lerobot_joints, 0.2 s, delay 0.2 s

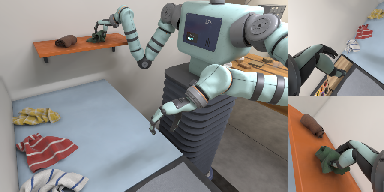R joints 20 13 34 141 28 -129 54, 352 -486 1167, 26 -33 -91, 56 -71 42, 13, tips 10 26 104, 18 51 106, 3 53 105. L joints 34 73 -42 127 51 -62 72, 461 240 1066, 24 -7 -97, -94 25 -25, 52, tips 12 -7 105, 18 -71 106, 4 -72 105. Torso joints 366. Base. Camera 729 511 1414, -49 -69 -53, -82 56 3
{"right_j1.pos": 19.7, "right_j2.pos": 13.3, "right_j3.pos": 34.0, "right_j4.pos": 140.7, "right_j5.pos": 27.9, "right_j6.pos": -128.7, "right_j7.pos": 53.9, "right_grip.pos": 17, "right_thumb_x.pos": 9.8, "right_thumb_y.pos": 26.3, "right_thumb_z.pos": 104.2, "right_index_x.pos": 17.9, "right_index_y.pos": 51.1, "right_index_z.pos": 105.7, "right_middle_x.pos": 3.5, "right_middle_y.pos": 53.5, "right_middle_z.pos": 105.3, "left_j1.pos": 33.9, "left_j2.pos": 73.1, "left_j3.pos": -41.8, "left_j4.pos": 126.6, "left_j5.pos": 50.9, "left_j6.pos": -62.2, "left_j7.pos": 72.3, "left_grip.pos": 64, "left_thumb_x.pos": 12.4, "left_thumb_y.pos": -7.2, "left_thumb_z.pos": 104.6, "left_index_x.pos": 18.2, "left_index_y.pos": -71.3, "left_index_z.pos": 105.6, "left_middle_x.pos": 3.5, "left_middle_y.pos": -72.0, "left_middle_z.pos": 105.3, "t1.pos": 366.2, "forward.pos": 0.0, "left.pos": 0.0, "turn_left.pos": 0.0}

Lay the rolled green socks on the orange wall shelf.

{"right_j1.pos": 20.7, "right_j2.pos": 12.9, "right_j3.pos": 34.1, "right_j4.pos": 141.1, "right_j5.pos": 27.9, "right_j6.pos": -130.1, "right_j7.pos": 53.8, "right_grip.pos": 36, "right_thumb_x.pos": 13.7, "right_thumb_y.pos": 18.4, "right_thumb_z.pos": 104.3, "right_index_x.pos": 17.7, "right_index_y.pos": 60.4, "right_index_z.pos": 104.7, "right_middle_x.pos": 3.4, "right_middle_y.pos": 60.0, "right_middle_z.pos": 105.2, "left_j1.pos": 33.9, "left_j2.pos": 73.1, "left_j3.pos": -41.8, "left_j4.pos": 126.6, "left_j5.pos": 50.9, "left_j6.pos": -62.2, "left_j7.pos": 72.2, "left_grip.pos": 65, "left_thumb_x.pos": 12.4, "left_thumb_y.pos": -6.9, "left_thumb_z.pos": 104.6, "left_index_x.pos": 18.1, "left_index_y.pos": -70.6, "left_index_z.pos": 105.6, "left_middle_x.pos": 3.6, "left_middle_y.pos": -72.2, "left_middle_z.pos": 105.3, "t1.pos": 366.4, "forward.pos": 0.0, "left.pos": 0.0, "turn_left.pos": 0.0}
